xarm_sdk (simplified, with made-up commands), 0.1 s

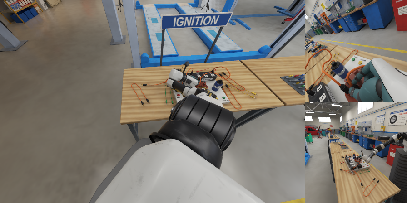R 122 -767 157, -19 -87 -45, -96 27 -11, 0, tips 16 36 124, 17 57 126, 6 44 66, -10 40 59, -21 40 53. Base. Head -52 55. Camera 34 -63 736, 35 -45 -82, -79 -61 0
arm.set_servo_cartesian([121.5, -767.2, 157.4, -166.2, -62.5, -117.8])
arm.set_gripper_position(0)
arm.move_thumb(15.7, 36.0, 124.4)
arm.move_index(17.4, 56.7, 125.8)
arm.move_middle(6.5, 43.5, 65.9)
arm.move_ring(-9.6, 40.2, 58.5)
arm.move_little(-21.3, 40.0, 52.9)
base.move(0.0, 0.0, 0.0)
head.move(-52.3, 55.1)

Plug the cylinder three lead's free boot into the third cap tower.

arm.set_servo_cartesian([122.6, -766.6, 148.9, -166.2, -62.2, -117.6])
arm.move_thumb(17.7, 59.0, 115.4)
arm.move_index(20.4, 33.7, 115.9)
arm.move_middle(6.4, 43.5, 63.8)
arm.move_ring(-9.6, 41.0, 57.0)
arm.move_little(-21.1, 40.6, 52.3)
